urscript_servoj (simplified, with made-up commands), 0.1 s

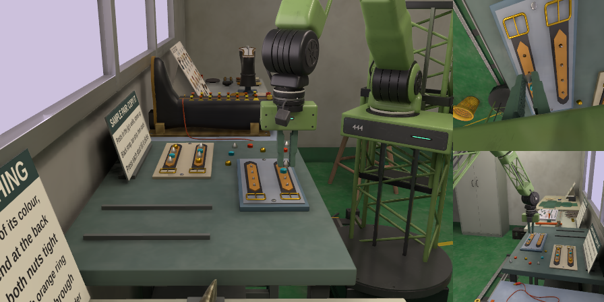R joints -3 38 108 0 34 -35, 814 43 849, 0 0 -100, 62 -78 0, 13. Torso joints 553. Base. Camera 1618 528 1181, -74 -60 -30, -63 78 0
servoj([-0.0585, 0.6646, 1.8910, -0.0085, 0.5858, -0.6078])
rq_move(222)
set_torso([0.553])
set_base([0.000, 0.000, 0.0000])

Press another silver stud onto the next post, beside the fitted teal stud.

servoj([-0.0572, 0.6661, 1.8937, -0.0084, 0.5819, -0.6090])
rq_move(255)
set_base([0.000, 0.000, 0.0004])
